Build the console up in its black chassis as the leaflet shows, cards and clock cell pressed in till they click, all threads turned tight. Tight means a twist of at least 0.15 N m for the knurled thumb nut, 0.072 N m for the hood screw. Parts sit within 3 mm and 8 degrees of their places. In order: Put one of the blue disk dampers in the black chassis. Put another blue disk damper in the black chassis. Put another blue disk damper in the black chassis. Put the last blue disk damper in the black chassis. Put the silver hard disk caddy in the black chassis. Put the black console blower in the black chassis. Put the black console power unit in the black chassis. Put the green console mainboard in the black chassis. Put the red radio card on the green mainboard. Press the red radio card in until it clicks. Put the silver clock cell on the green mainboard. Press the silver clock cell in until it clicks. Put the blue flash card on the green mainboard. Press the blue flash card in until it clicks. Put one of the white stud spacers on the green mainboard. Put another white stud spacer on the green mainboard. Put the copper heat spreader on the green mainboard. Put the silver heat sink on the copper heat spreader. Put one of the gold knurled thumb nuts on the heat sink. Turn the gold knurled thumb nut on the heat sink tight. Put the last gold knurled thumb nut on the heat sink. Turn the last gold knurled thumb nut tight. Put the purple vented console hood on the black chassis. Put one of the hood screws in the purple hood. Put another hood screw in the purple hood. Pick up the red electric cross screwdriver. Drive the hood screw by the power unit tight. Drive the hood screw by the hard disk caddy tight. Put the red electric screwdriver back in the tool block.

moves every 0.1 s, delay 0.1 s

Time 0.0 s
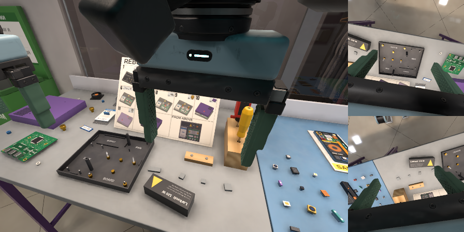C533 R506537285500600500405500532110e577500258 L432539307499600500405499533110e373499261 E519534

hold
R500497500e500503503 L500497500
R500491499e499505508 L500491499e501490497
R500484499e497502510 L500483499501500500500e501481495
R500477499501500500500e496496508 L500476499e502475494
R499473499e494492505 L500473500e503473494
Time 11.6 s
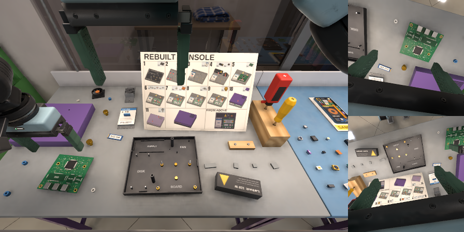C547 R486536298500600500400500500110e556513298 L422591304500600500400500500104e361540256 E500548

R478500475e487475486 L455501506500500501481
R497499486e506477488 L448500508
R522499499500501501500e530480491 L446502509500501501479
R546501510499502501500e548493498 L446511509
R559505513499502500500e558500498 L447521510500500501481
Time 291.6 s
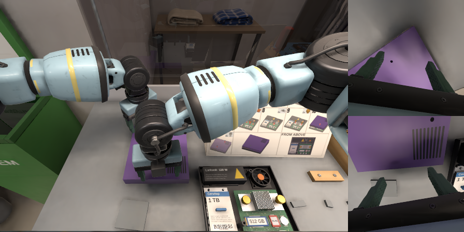C547 R489613292500600493600501510085e564535303 L472612345495600503578501563085e411541300 E500548

R494514493499507499500 L527500530502540500500e534507508
R498515499500502500500 L525500529502538500500e533507506
R500511499 L518505522502528500500
L511507514502518500500
R500500500 L505513506
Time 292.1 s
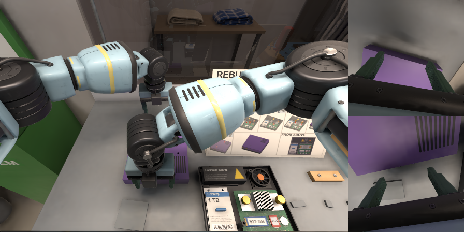C547 R486619289500600493600500501085e558538303 L484613359498600506600502504085e428545304 E500548

L501516502501502500500
L500512500
hold
hold
hold
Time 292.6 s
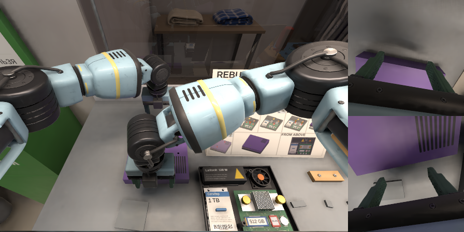C547 R486619289500600493600500501085e558538303 L485618360498600507600502500085e431548304 E500548

hold
hold
L499500501
hold
L499500500
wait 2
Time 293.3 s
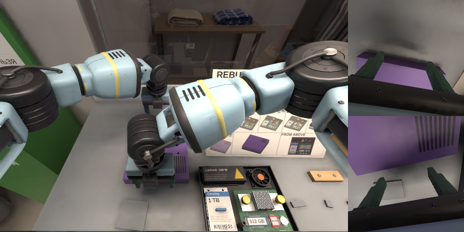C547 R486619289500600493600500501085e558538304 L485618360498600507600502500085e431548304 E500547

hold
R500506500 L500506500
R500513501 L500512499
R500518501 L500518499
R500519502 L500520499
R500515504 L501515496500501500500
